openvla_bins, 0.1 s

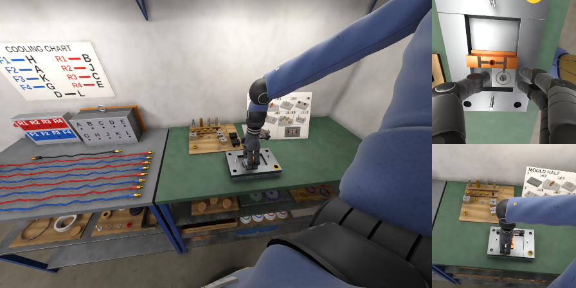R 165 87 739, 1 78 62, 12 62 -78, 53, tips 0 -38 177, 15 38 178, -15 38 178. Base. Head -27 40. Camera 610, 0 -76 -65

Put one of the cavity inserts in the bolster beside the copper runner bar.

127 121 124 129 127 127 93 128 128 128 128 128 128 128 128 128 128 128 128 128 128
